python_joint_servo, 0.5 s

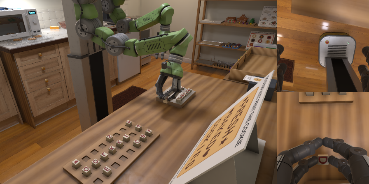R joints -4 1 54 50 96 141 -50, 526 -279 83, -7 -47 -88, -99 16 0, 0, tips 18 -7 146, 18 6 146, -18 16 146, -18 -16 147. L joints -4 -59 89 85 114 155 -152, 343 181 127, 0 0 -100, 0 -100 0, 126, tips 18 74 147, 18 -74 147, -18 -74 147, -18 74 147. Torso joints 770. Base. Camera 773 -978 486, -42 78 -46, 89 46 -2
right.servo_j([-0.077, 0.012, 0.946, 0.879, 1.672, 2.468, -0.876])
right.gripper.move(0.000)
right.move_thumb(0.018, -0.007, 0.146)
right.move_index(0.018, 0.006, 0.146)
right.move_middle(-0.018, 0.016, 0.146)
right.move_ring(-0.018, -0.016, 0.147)
left.servo_j([-0.062, -1.025, 1.548, 1.491, 1.988, 2.704, -2.662])
left.gripper.move(0.126)
left.move_thumb(0.018, 0.074, 0.147)
left.move_index(0.018, -0.074, 0.147)
left.move_middle(-0.018, -0.074, 0.147)
left.move_ring(-0.018, 0.074, 0.147)
torso.move(0.770)
base.move(0.000, 0.000, 0.000)

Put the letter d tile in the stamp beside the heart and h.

right.servo_j([-0.318, 0.148, 0.897, 0.741, 1.592, 2.619, -0.747])
right.move_thumb(0.018, -0.004, 0.144)
right.move_index(0.018, 0.003, 0.144)
right.move_middle(-0.018, 0.010, 0.145)
right.move_ring(-0.018, -0.010, 0.145)
left.servo_j([-0.061, -1.025, 1.547, 1.492, 1.989, 2.704, -2.662])
